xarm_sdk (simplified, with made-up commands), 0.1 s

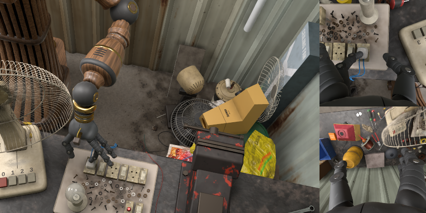R 665 13 1402, 0 0 -100, 0 100 0, 126, tips 0 -75 145, 23 74 147, 0 74 147, -23 74 147. L 532 480 924, 54 5 -84, -3 -100 -8, 48, tips 0 35 145, 23 -103 129, 0 -32 147, -23 -103 129. Camera 948 654 2109, -49 4 -87, -16 98 13
right.set_servo_cartesian([665.4, 12.6, 1402.4, 180.0, 0.0, 180.0])
right.set_gripper_position(850)
right.move_thumb(0.0, -75.3, 145.1)
right.move_index(23.0, 73.6, 146.7)
right.move_middle(0.0, 73.6, 146.7)
right.move_ring(-23.0, 73.6, 146.7)
left.set_servo_cartesian([532.4, 479.6, 924.4, -174.4, -32.4, -4.5])
left.set_gripper_position(326)
left.move_thumb(0.0, 34.6, 144.6)
left.move_index(23.0, -102.7, 129.0)
left.move_middle(0.0, -31.5, 147.3)
left.move_ring(-23.0, -102.8, 128.9)

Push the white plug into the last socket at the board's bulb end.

right.set_servo_cartesian([666.0, 13.4, 1402.5, 180.0, 0.0, 180.0])
left.set_servo_cartesian([530.9, 492.0, 929.8, -175.9, -32.2, -3.7])
left.set_gripper_position(336)
left.move_thumb(0.0, 34.9, 144.6)
left.move_index(23.0, -102.6, 129.0)
left.move_middle(0.0, -32.5, 148.6)
left.move_ring(-23.0, -102.7, 129.0)
